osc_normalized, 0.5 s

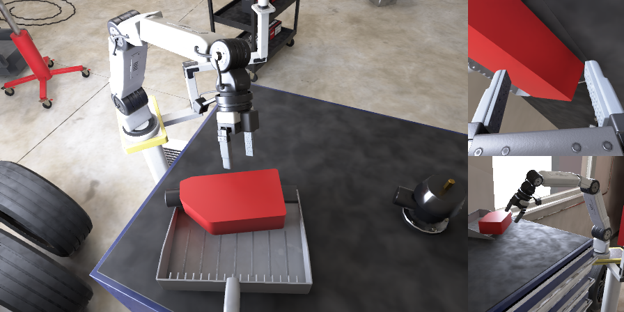R 633 203 1342, 50 -13 -86, -50 76 -41, 68. Camera 1009 81 1805, -62 18 -76, 34 94 -5

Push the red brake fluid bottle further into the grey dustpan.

[0.115, -0.150, -0.024, -0.320, 0.028, 0.485, -1.00]
